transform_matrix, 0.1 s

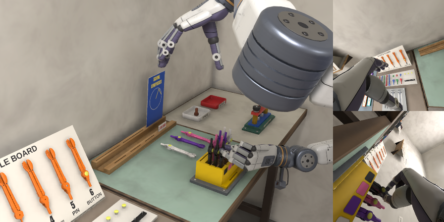R 429 -188 123, 93 -34 15, 34 94 2, 1, tips 14 36 124, 16 59 126, 7 45 64, -10 43 56, -21 41 52. L 523 20 432, 0 0 -100, -100 0 0, 96, tips 15 12 123, 21 -106 124, 4 -106 125, -13 -107 122, -28 -104 102. Base. Camera 444 787 643, 15 -91 -39, -98 -18 4
right matrix: 0.146 0.336 0.930 0.429 -0.027 0.941 -0.336 -0.188 -0.989 0.024 0.147 0.123; gripper: 0.001; thumb: 0.014 0.036 0.124; index: 0.016 0.059 0.126; middle: 0.007 0.045 0.064; ring: -0.010 0.043 0.056; little: -0.021 0.041 0.052
left matrix: 0.001 -1.000 -0.002 0.523 -1.000 -0.001 -0.001 0.020 0.001 0.002 -1.000 0.432; gripper: 0.096; thumb: 0.015 0.012 0.123; index: 0.021 -0.106 0.124; middle: 0.004 -0.106 0.125; ring: -0.013 -0.107 0.122; little: -0.028 -0.104 0.102
base: 0.000 0.000 0.000

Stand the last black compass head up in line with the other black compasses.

right matrix: 0.146 0.337 0.930 0.429 -0.027 0.941 -0.336 -0.188 -0.989 0.024 0.146 0.123; gripper: 0.005; thumb: 0.014 0.033 0.124; index: 0.016 0.061 0.126; middle: 0.007 0.044 0.064
left matrix: 0.002 -1.000 -0.002 0.523 -1.000 -0.002 -0.001 0.020 0.001 0.002 -1.000 0.432
